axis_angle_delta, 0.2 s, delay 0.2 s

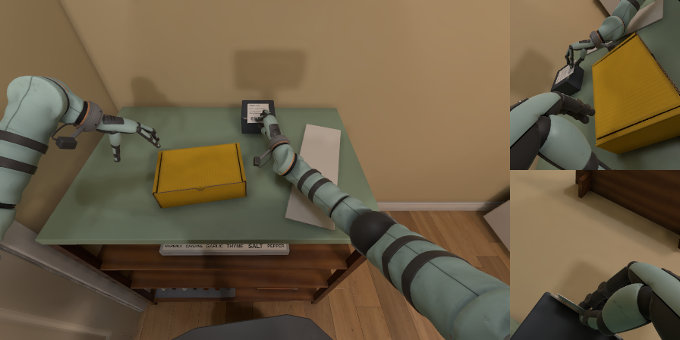R 729 -107 78, 86 28 -43, 46 -5 88, 0, tips 13 34 104, 20 43 106, 3 47 105. L 566 233 136, 0 0 -100, -44 90 -1, 81, tips 13 10 103, 18 -89 104, 3 -89 105. Base. Camera 122 -9 542, 65 -9 -76, -12 -99 1

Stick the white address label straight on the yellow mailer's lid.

right position: 0.0 0.0 0.0; rotation: -0.14 0.97 0.19 0.2; thumb: 0.4 2.4 -1.2; index: -0.4 -1.9 -0.9; middle: 0.1 -0.9 -0.4
left position: 0.0 0.0 0.0; thumb: 0.0 0.0 0.0; index: 0.0 0.0 0.0; middle: 0.0 0.1 0.0
base: 0.0 0.0 0.0
